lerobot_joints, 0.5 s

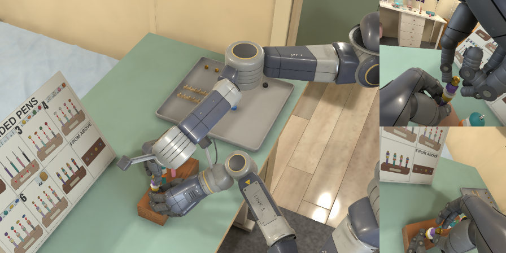R joints -12 89 -91 49 58 -108 119, 575 15 155, 1 0 -100, 46 -89 0, 17, tips 15 31 125, 24 63 125, 6 62 125, -10 40 65, -22 40 58. L joints 9 31 -66 88 -32 -82 141, 578 16 86, 73 -37 -57, -45 -89 0, 4, tips 16 -37 124, 21 -54 124, 4 -58 125, -12 -50 121, -27 -53 109. Torso joints 628. Base. Camera 393 808 1111, 9 -71 -70, -99 -12 0
{"right_j1.pos": -12.4, "right_j2.pos": 88.5, "right_j3.pos": -91.3, "right_j4.pos": 48.7, "right_j5.pos": 57.8, "right_j6.pos": -107.7, "right_j7.pos": 119.5, "right_grip.pos": 18, "right_thumb_x.pos": 15.2, "right_thumb_y.pos": 30.5, "right_thumb_z.pos": 124.6, "right_index_x.pos": 24.2, "right_index_y.pos": 62.8, "right_index_z.pos": 125.1, "right_middle_x.pos": 6.2, "right_middle_y.pos": 62.2, "right_middle_z.pos": 125.2, "right_ring_x.pos": -9.9, "right_ring_y.pos": 40.2, "right_ring_z.pos": 65.2, "right_little_x.pos": -21.5, "right_little_y.pos": 40.3, "right_little_z.pos": 58.0, "left_j1.pos": 8.5, "left_j2.pos": 31.2, "left_j3.pos": -65.6, "left_j4.pos": 88.3, "left_j5.pos": -31.7, "left_j6.pos": -81.8, "left_j7.pos": 140.7, "left_grip.pos": 4, "left_thumb_x.pos": 15.6, "left_thumb_y.pos": -37.4, "left_thumb_z.pos": 123.6, "left_index_x.pos": 21.2, "left_index_y.pos": -54.3, "left_index_z.pos": 124.3, "left_middle_x.pos": 3.5, "left_middle_y.pos": -57.9, "left_middle_z.pos": 124.9, "left_ring_x.pos": -11.8, "left_ring_y.pos": -50.5, "left_ring_z.pos": 120.5, "left_little_x.pos": -26.9, "left_little_y.pos": -53.3, "left_little_z.pos": 108.8, "t1.pos": 627.6, "forward.pos": 0.0, "left.pos": 0.0, "turn_left.pos": 0.0}

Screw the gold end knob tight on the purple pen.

{"right_j1.pos": 11.2, "right_j2.pos": 90.5, "right_j3.pos": -94.3, "right_j4.pos": 80.6, "right_j5.pos": 55.0, "right_j6.pos": -74.8, "right_j7.pos": 76.9, "right_grip.pos": 16, "right_thumb_x.pos": 15.3, "right_thumb_y.pos": 30.6, "right_thumb_z.pos": 124.6, "right_index_x.pos": 23.2, "right_index_y.pos": 61.9, "right_index_z.pos": 125.1, "right_middle_x.pos": 6.2, "right_middle_y.pos": 62.2, "right_middle_z.pos": 125.6, "right_ring_x.pos": -9.8, "right_ring_y.pos": 40.2, "right_ring_z.pos": 66.1, "right_little_x.pos": -21.5, "right_little_y.pos": 39.3, "right_little_z.pos": 58.8, "left_j1.pos": 8.6, "left_j2.pos": 31.0, "left_j3.pos": -65.7, "left_j4.pos": 88.3, "left_j5.pos": -31.8, "left_j6.pos": -81.7, "left_j7.pos": 140.8, "left_grip.pos": 0, "left_thumb_x.pos": 16.2, "left_thumb_y.pos": -52.2, "left_thumb_z.pos": 118.2, "left_index_x.pos": 20.6, "left_index_y.pos": -48.7, "left_index_z.pos": 122.2, "left_middle_x.pos": 4.2, "left_middle_y.pos": -49.4, "left_middle_z.pos": 121.3, "left_ring_x.pos": -11.8, "left_ring_y.pos": -50.6, "left_ring_z.pos": 120.5, "left_little_x.pos": -27.0, "left_little_y.pos": -53.5, "left_little_z.pos": 108.8, "t1.pos": 628.4, "forward.pos": -0.1, "left.pos": -0.1, "turn_left.pos": 0.0}
